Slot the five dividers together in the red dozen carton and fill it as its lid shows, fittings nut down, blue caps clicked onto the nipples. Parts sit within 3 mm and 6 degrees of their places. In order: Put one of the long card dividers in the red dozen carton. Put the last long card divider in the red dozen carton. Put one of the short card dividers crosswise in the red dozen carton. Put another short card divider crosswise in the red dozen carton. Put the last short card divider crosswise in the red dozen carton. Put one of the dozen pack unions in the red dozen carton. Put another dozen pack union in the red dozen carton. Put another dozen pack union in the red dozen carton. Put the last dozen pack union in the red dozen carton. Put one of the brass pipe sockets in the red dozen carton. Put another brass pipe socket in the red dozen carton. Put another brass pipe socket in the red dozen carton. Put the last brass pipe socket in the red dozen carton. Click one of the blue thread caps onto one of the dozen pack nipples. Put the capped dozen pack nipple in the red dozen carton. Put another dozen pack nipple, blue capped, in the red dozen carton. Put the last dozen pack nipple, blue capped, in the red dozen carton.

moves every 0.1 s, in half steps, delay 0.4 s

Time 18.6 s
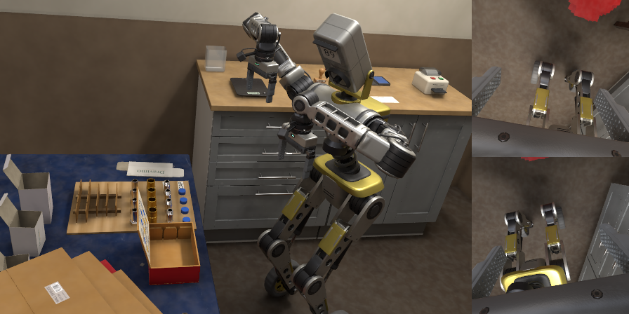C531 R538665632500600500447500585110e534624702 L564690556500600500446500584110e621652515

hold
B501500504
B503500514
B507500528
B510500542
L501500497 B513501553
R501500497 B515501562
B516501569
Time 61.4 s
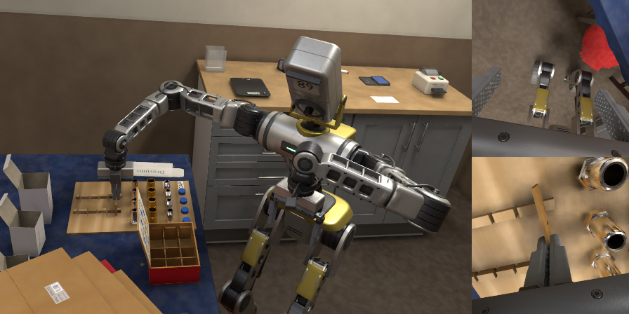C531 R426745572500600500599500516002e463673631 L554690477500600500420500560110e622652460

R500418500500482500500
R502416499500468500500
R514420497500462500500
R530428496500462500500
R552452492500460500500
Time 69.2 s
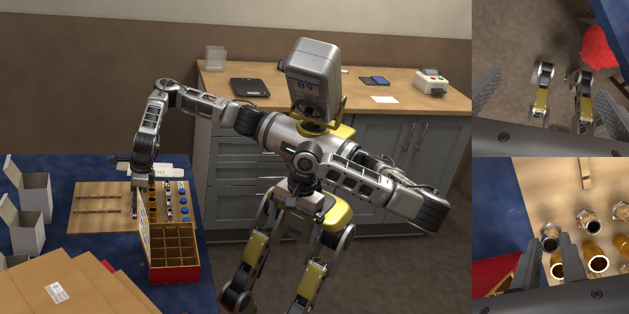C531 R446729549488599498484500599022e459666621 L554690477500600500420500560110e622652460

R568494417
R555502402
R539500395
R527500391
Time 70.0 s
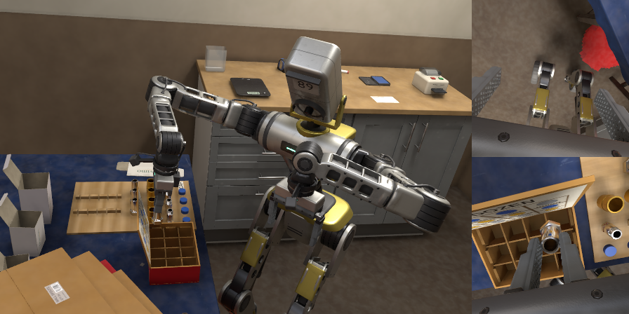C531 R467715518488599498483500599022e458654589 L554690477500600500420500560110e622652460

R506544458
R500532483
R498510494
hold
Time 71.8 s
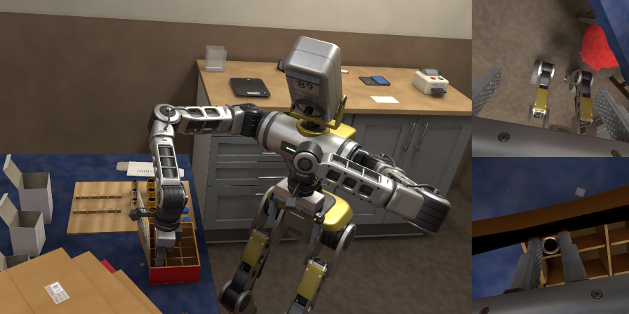C531 R471739494488599498484500599022e464665563 L554690477500600500420500560110e622652460

R501486502
R499456503
R497446520
R491460554500500500492e481470553
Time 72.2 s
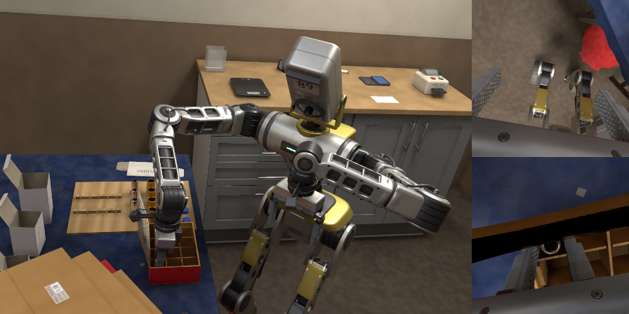C531 R471740494488599498484500599032e464665563 L554690477500600500420500560110e622652460

R484478586e472476582
R480492605500500500509
R479498609
R477500610
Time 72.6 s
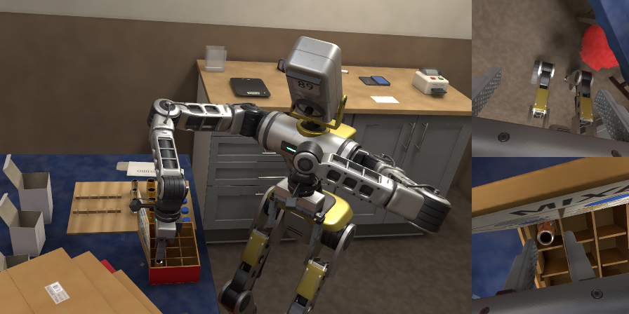C531 R470731500488599498483500599024e462660570 L554690477500600500420500560110e622652460

R473500611
R469502611
R466502607
R461500605
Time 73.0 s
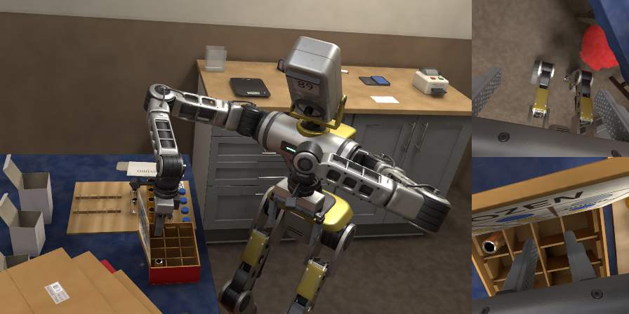C531 R466729523488599497483501599033e457659593 L554690477500600500420500560110e622652460

R447500597
R429500582
R428508561
R444524539
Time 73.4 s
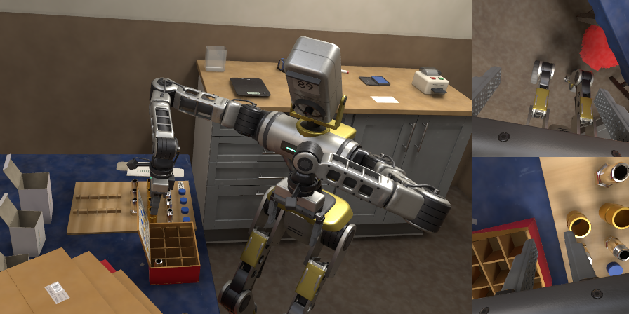C531 R459730547488599497483501599033e459665620 L554690477500600500420500560110e622652460

R465526521
R484514508
hold
hold
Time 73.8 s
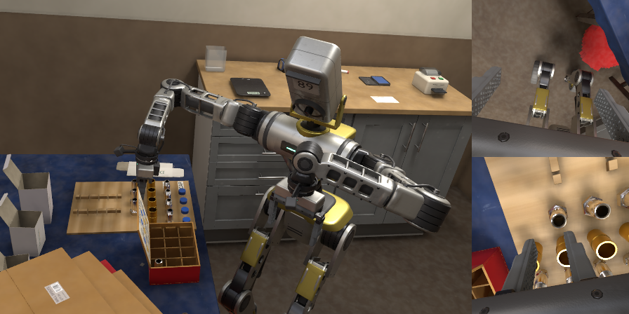C531 R446731560488599497483501599033e464671632 L554690477500600500420500560110e622652460

R500516500
R498532501
R498526501
R500512500
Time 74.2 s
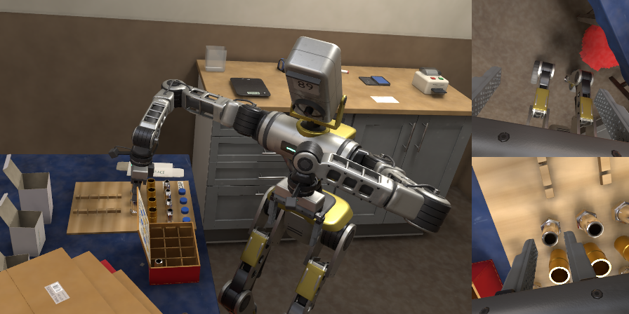C531 R443734562488599498483500599033e464672634 L554690477500600500420500560110e622652460

hold
R500500500
R500498500500500500467
hold
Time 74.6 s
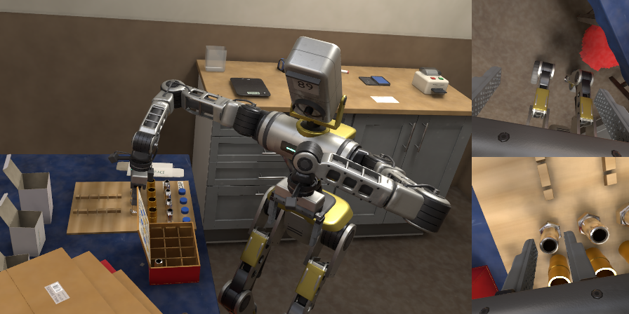C531 R443738562488599498483500599033e464672633 L554690477500600500420500560110e622652460

R500500500
hold
R500496500
R500474500
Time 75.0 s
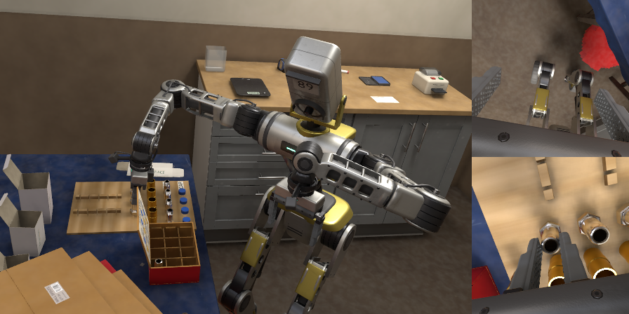C531 R443739562488599498483500599022e464672633 L554690477500600500420500560110e622652460

R502446499
R508424497
R520416495
R545430489
R567454479e494480483
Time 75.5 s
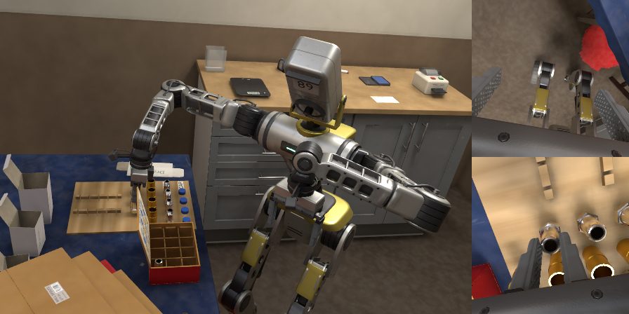C531 R443733562488599498483500599022e464672634 L554690477500600500420500560110e622652460

R571480460e485470463
R565494439e477462440
R551500421e475456416
R534502410e478456402
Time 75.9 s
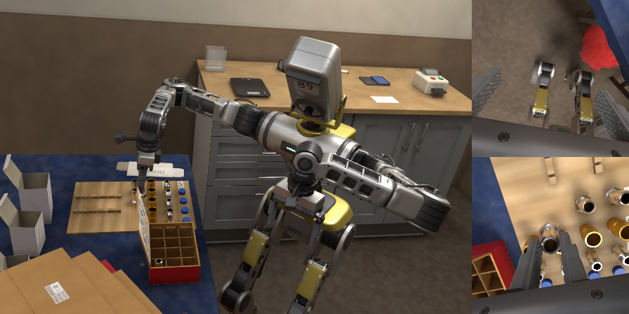C531 R450719560488599498484500599022e464670634 L554690477500600500420500560110e622652460

R522506405
R517510409
R512518430
R507526453
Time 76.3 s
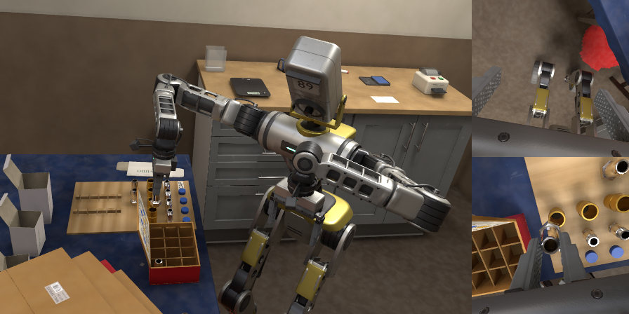C531 R463718543488599498484500599022e459660615 L554690477500600500420500560110e622652460

R503518478
R500506494
hold
hold
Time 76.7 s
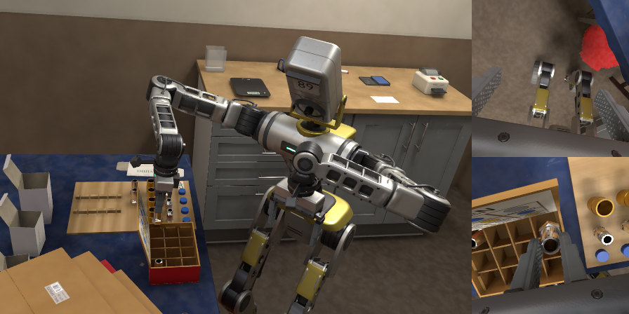C531 R465721529488599498484500599022e457657601 L554690477500600500420500560110e622652460

hold
R500524500503500501500
R500548500505500502500
R498564501
R500566500e497518486
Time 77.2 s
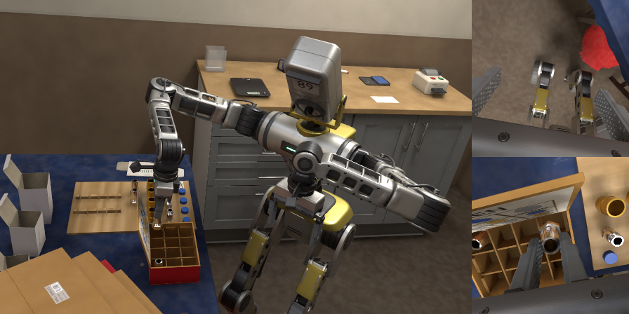C531 R465722527488599498484500599022e457657598 L554690477500600500420500560110e622652460

R500554500
R500534500
R500516500
hold
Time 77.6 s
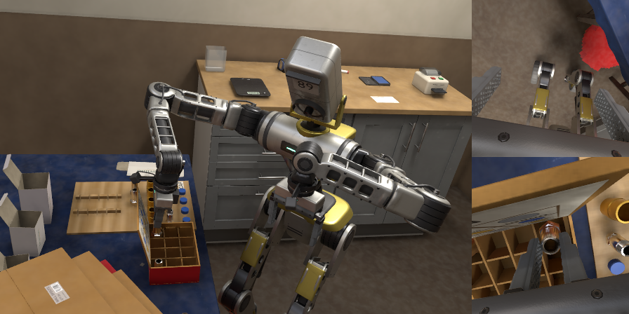C531 R465735527487599500484497599022e456661594 L554690477500600500420500560110e622652460

hold
R500500500500500500510
hold
R500494500
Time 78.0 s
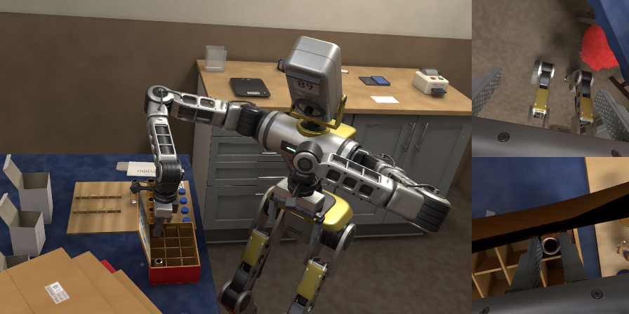C531 R465740527487599500484498599022e456663593 L554690477500600500420500560110e622652460

R500472500
R499452504
R493452528501500497492
R484466557501500496500
R475482579500500494506
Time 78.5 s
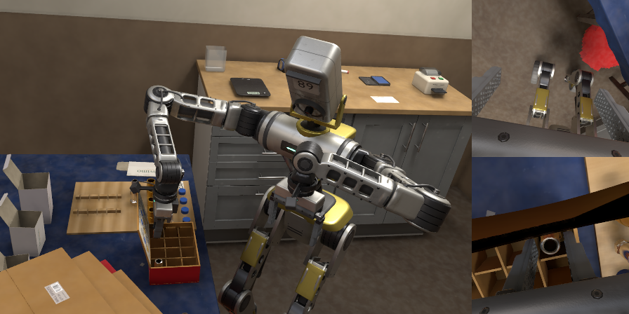C531 R465739527487599500484498599032e456663593 L554690477500600500420500560110e622652460

R469496593500500494500
R466500597502500493500
R462500596501500491500
R457500594500500494500
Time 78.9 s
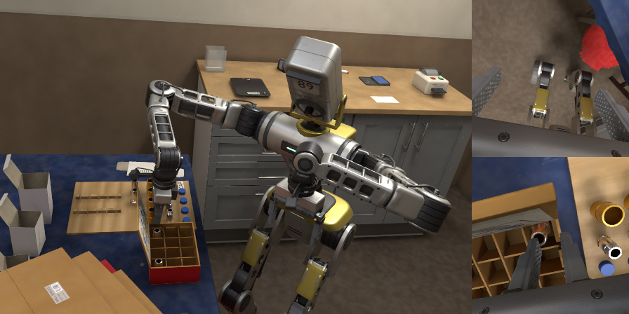C531 R463730535489599500483498599024e457662608 L554690477500600500420500560110e622652460

R449502590501500496500
R440502583502500493500
R436506571502500493500
R450518551501500496500
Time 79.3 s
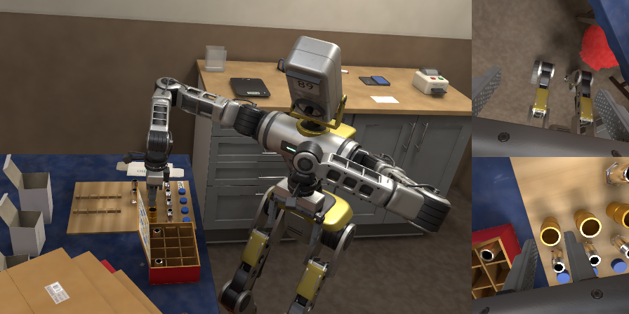C531 R455729556495600500483499599033e463670631 L554690477500600500420500560110e622652460

R470528530
R488522513
hold
hold
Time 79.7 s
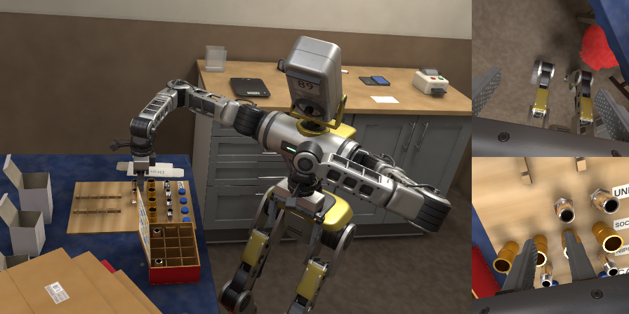C531 R444730572499600500483500599033e468674640 L554690477500600500420500560110e622652460

R499498498
R499502498
R499518498
R501532497
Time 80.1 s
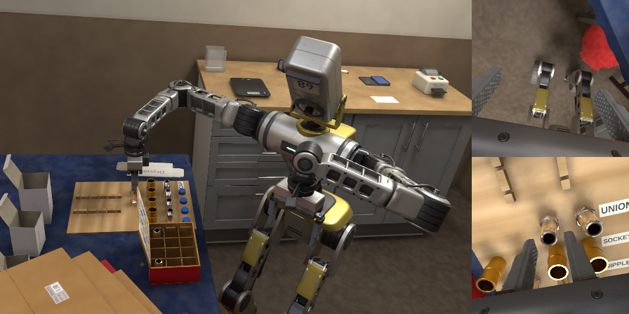C531 R441734576500600500483500599033e470675642 L554690477500600500420500560110e622652460

R502526499
R500512500
hold
hold
R500500500500500500467
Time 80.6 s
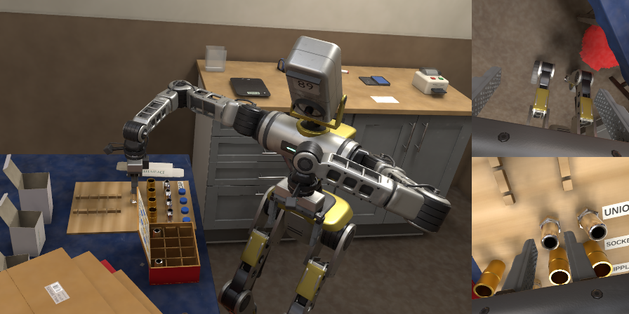C531 R441738576500600500483500599033e469675642 L554690477500600500420500560110e622652460

hold
hold
hold
R500494500
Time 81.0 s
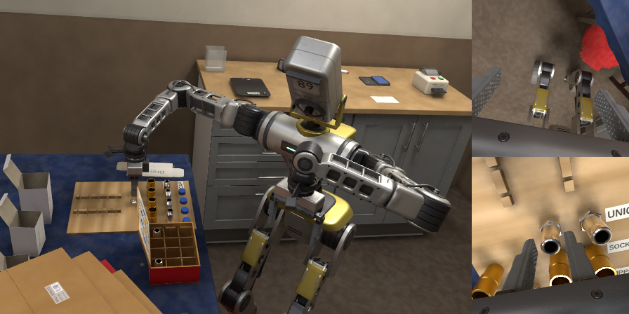C531 R440739576500600500483500599028e469675641 L554690477500600500420500560110e622652460

R501470502
R506442498
R524428483
R543430466
R566452451
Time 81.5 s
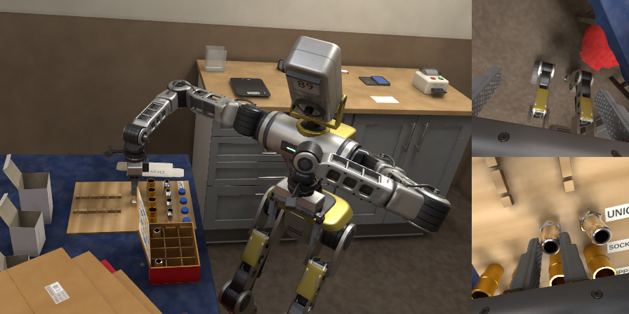C531 R441738576500600500483500599022e469675642 L554690477500600500420500560110e622652460

R579476441
R582494431e471468447 Le500502500
R577500424
R569500419
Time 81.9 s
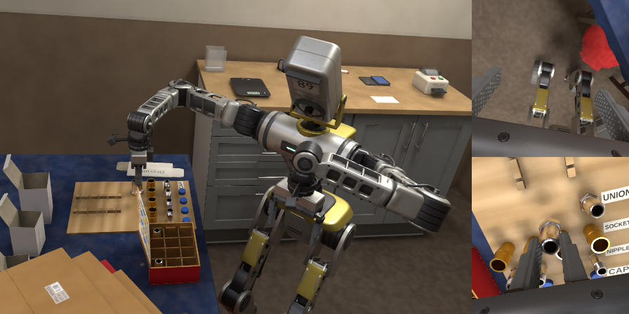C531 R445725572499600500483500599022e469674640 L554690477500600500420500560110e622652460

R566502415
R562502410e479456397
R559502407
R553500405
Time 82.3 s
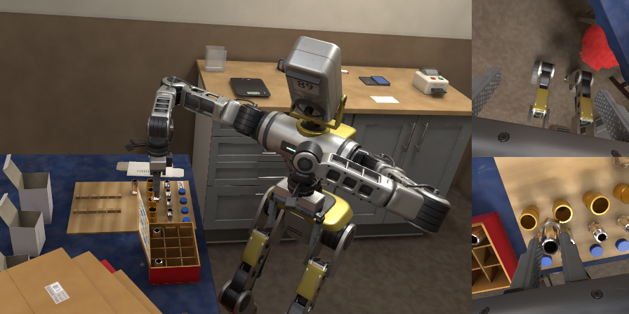C531 R462722557499600500483500599022e462667629 L554690477500600500420500560110e622652460

R551502404
R551502404
R550502406e520484395
R540502420e524490411
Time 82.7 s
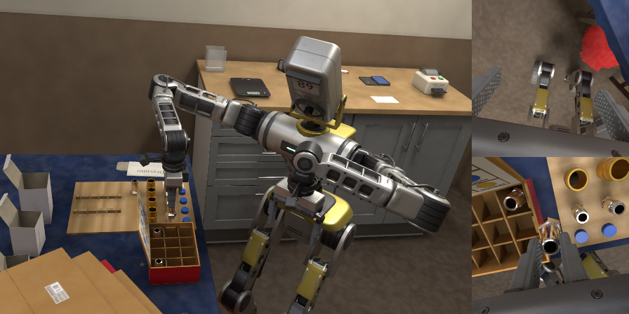C531 R476722538499600500483499599022e457658607 L554690477500600500420500560110e622652460

R529500439e522492435
R516500467499502498500e511498466
hold
hold
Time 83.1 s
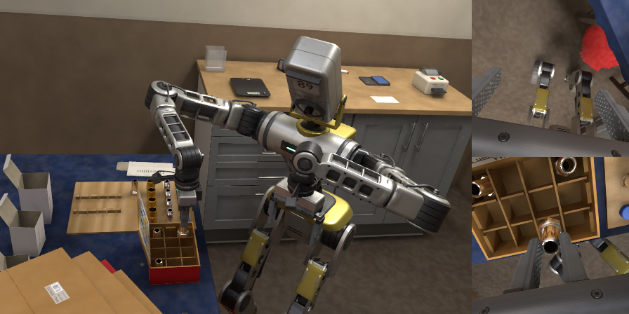C531 R488723515500600500483500599022e461654578 L554690477500600500420500560110e622652460

R498498501
R500502500
R500522500
R501546502
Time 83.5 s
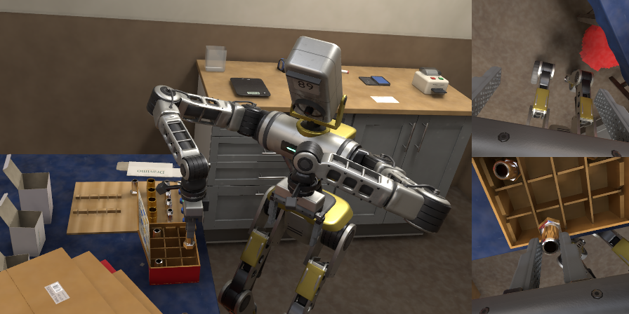C531 R491723509500600500484500599022e462654574 L554690477500600500420500560110e622652460

R501564502500498500500
R500568500
R500554500
R500534500
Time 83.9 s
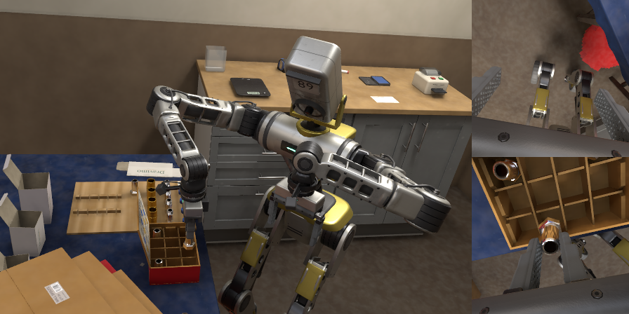C531 R490725509500600500484500599022e462655573 L554690477500600500420500560110e622652460

R500516500
hold
hold
R500502500500500500510
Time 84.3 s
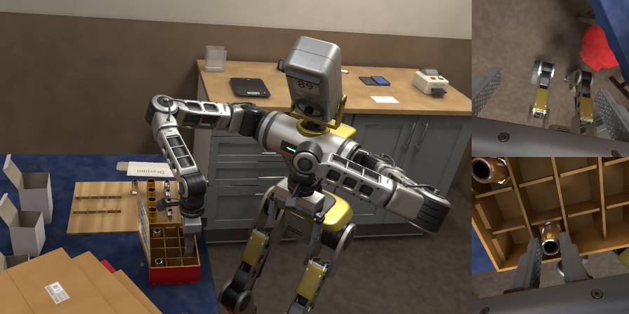C531 R491738509500600500483500599022e461661571 L554690477500600500420500560110e622652460

hold
R497488503
R493466511
R478460533
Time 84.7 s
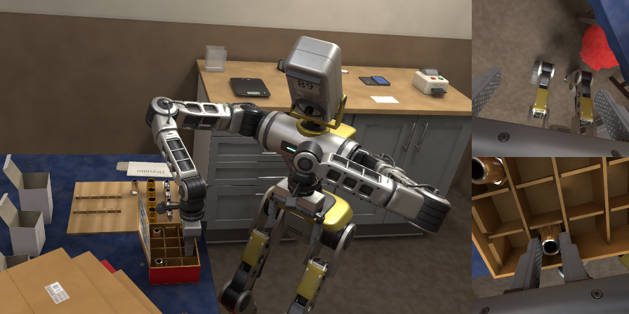C531 R491740509500600500483500599023e461662571 L554690477500600500420500560110e622652460

R457476564500500500492e480482577
R443492584
R439498591500500500509
R438500594
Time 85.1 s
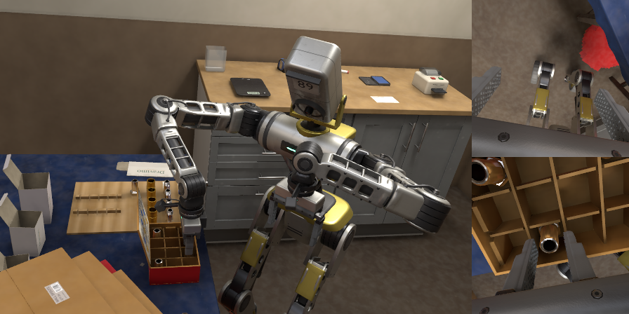C531 R489736511500600500483500599032e460660576 L554690477500600500420500560110e622652460

R436500595
R436500595
R438502594
R438502594
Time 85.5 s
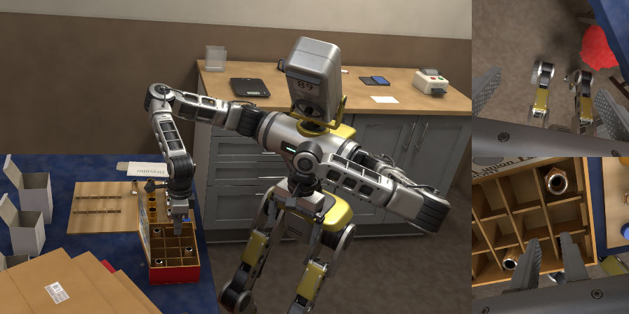C531 R477734529500600499483501599033e456661599 L554690477500600500420500560110e622652460

R438500594
R437500592
R437500592
R435500593
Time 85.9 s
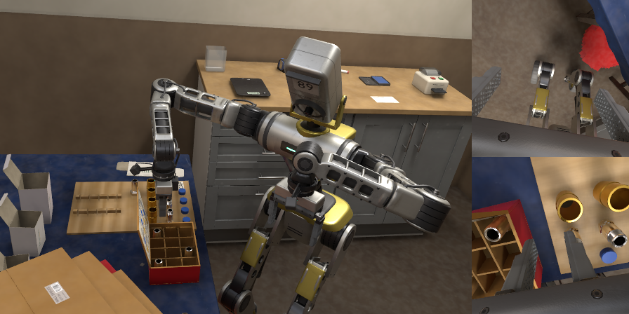C531 R465734547500600499483501599033e459666618 L554690477500600500420500560110e622652460

R436500595
R443500586e539530544
R452500570e530528532
R469502545
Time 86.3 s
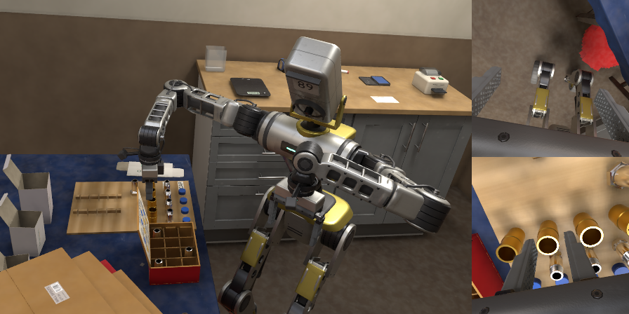C531 R450734571500600499483501599033e470676642 L554690477500600500420500560110e622652460

R486502522
hold
hold
hold
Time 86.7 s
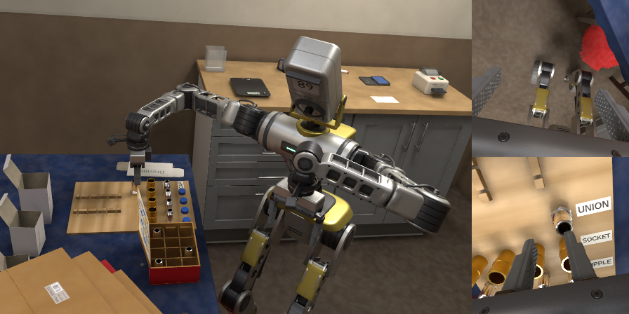C531 R439734588500600499483501599033e477681650 L554690477500600500420500560110e622652460

hold
R499518498
R499532498
R500526500
R500510500
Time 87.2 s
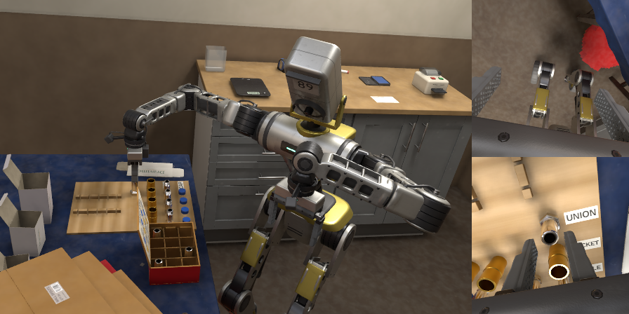C531 R438734589500600500483500599033e477681650 L554690477500600500420500560110e622652460

hold
hold
R500500500500500500467
hold
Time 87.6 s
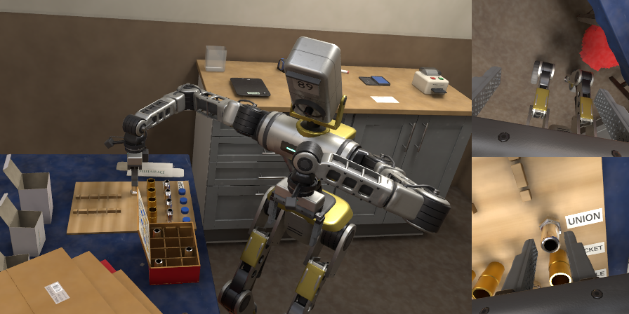C531 R438739589500600500483500599033e477681650 L554690477500600500420500560110e622652460

hold
hold
R500496500
R500470500
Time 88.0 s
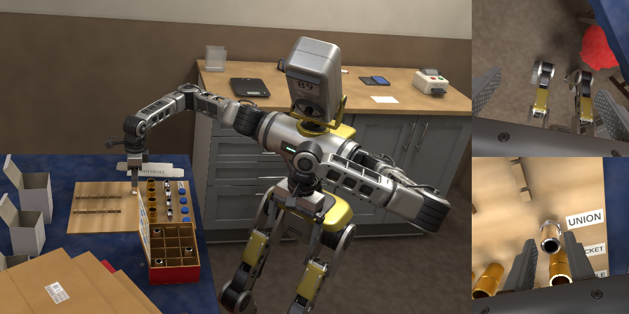C531 R438739589500600500483500599022e477681650 L554690477500600500420500560110e622652460

R503440497
R523426481
R549430464
R569454448
R580480438
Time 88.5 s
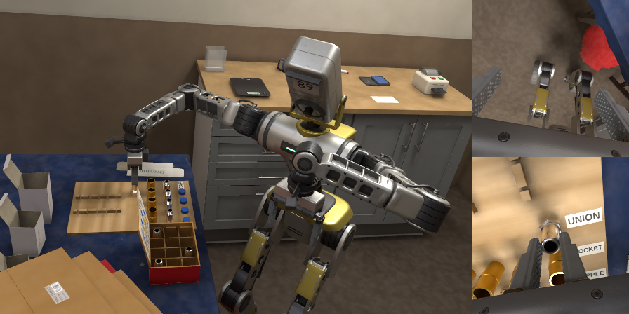C531 R438734589500600500483500599022e477681650 L554690477500600500420500560110e622652460

R581494429
R578500422
R572502415
R566502411e456450416
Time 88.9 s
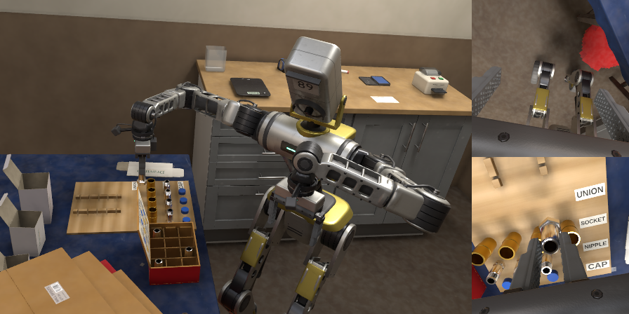C531 R447723582500600500483500599022e475679648 L554690477500600500420500560110e622652460

R560502407e458440405
R555500404e465446394
R555502404e474456384
R553502403e484462383
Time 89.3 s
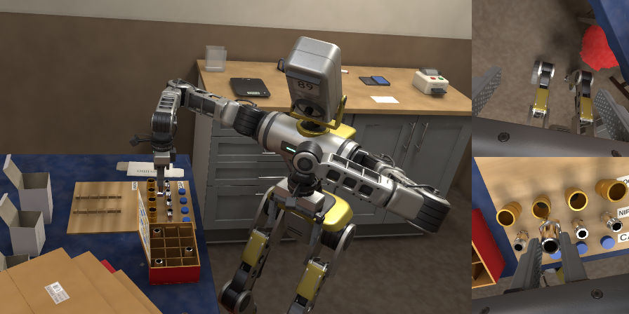C531 R466722563500600500483500599022e464669632 L554690477500600500420500560110e622652460

R550502400e494468381
R548502401e504474384
R542500415
R530500434
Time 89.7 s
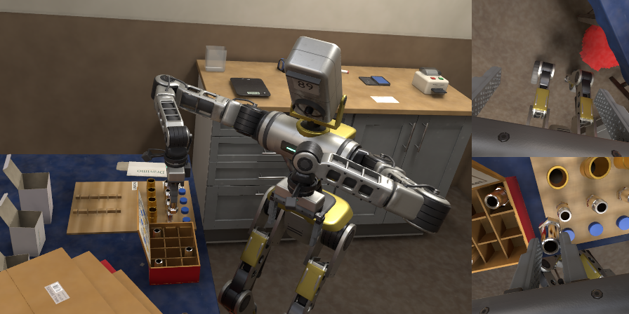C531 R478723542500600501483499599022e457659607 L554690477500600500420500560110e622652460

R515500463
R504500488
hold
hold
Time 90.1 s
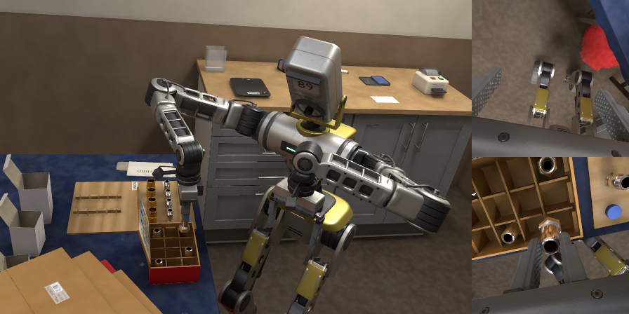C531 R488723523500600500483500599022e459655586 L554690477500600500420500560110e622652460

R499524498
R499548498
R500564500
R500566500
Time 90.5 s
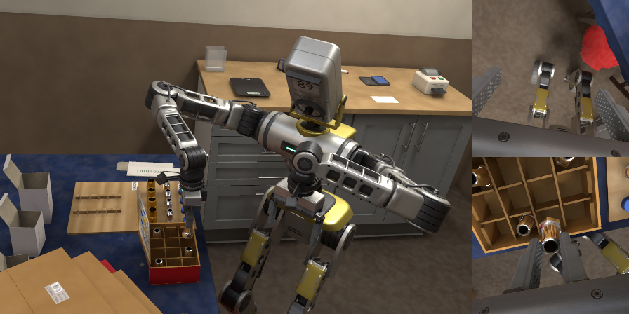C531 R489723520500600500483500599022e459655584 L554690477500600500420500560110e622652460

R500554500
R500534500
R500516500
hold
